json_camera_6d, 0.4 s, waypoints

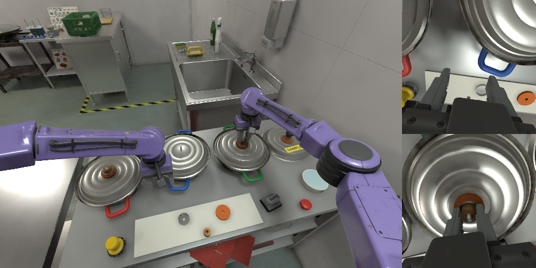R 188 23 769, 0 72 70, 100 -7 7, 25. L -141 172 619, 0 72 70, 98 -13 14, 62. Base. Camera 682, 0 -72 -70
{"right": {"position": [0.188, 0.023, 0.769], "rotation": [-0.097, -0.692, 0.715, 0.995, -0.069, 0.069], "gripper": 0.025}, "left": {"position": [-0.141, 0.172, 0.619], "rotation": [-0.196, -0.683, 0.704, 0.981, -0.135, 0.143], "gripper": 0.062}, "base": [0.000, 0.000, 0.000]}

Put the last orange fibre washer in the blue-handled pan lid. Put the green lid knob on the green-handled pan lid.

{"right": {"position": [0.190, 0.022, 0.766], "rotation": [-0.090, -0.692, 0.717, 0.996, -0.064, 0.063], "gripper": 0.042}, "left": {"position": [-0.029, 0.211, 0.615], "rotation": [-0.197, -0.682, 0.705, 0.980, -0.140, 0.138], "gripper": 0.066}, "base": [0.000, 0.000, 0.000]}
